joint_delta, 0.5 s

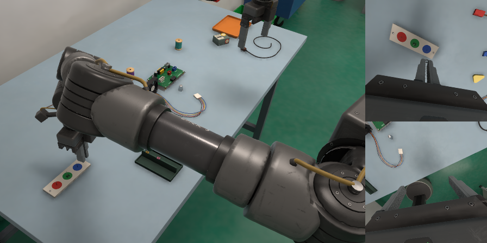R joints 122 28 -124 91 -72 28 149, 569 -277 244, 0 0 -100, 0 -100 0, 110. L joints 98 23 -127 62 -63 22 -21, 644 321 63, -1 0 -100, 46 -89 0, 6. Torso joints 717. Base. Camera 40 608 794, 49 -55 -68, -70 -71 7

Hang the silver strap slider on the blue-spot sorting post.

R498501500500501499500500 L462488521419485502471501 T501 B500500500
